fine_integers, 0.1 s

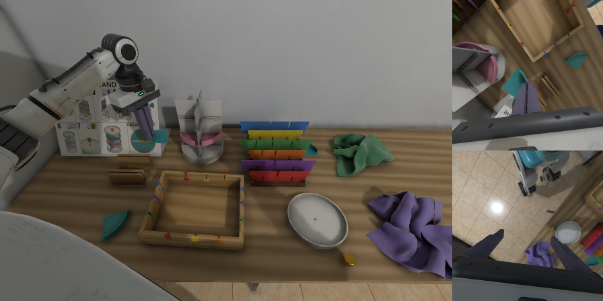R 310 -290 344, 0 0 -100, 58 81 0, 128. L 468 487 180, -1 -1 -100, -100 7 1, 4. Base. Camera 143 38 583, 64 33 -69, 46 -89 0
31022,-29004,34381,9613,29883,-16,12800,46846,48709,18011,21396,-22897,-7,366,0,0,0

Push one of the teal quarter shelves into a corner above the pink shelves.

31011,-29021,34370,9614,29891,-2,12800,50539,46094,19141,19800,-24389,18,0,-1,-2,4
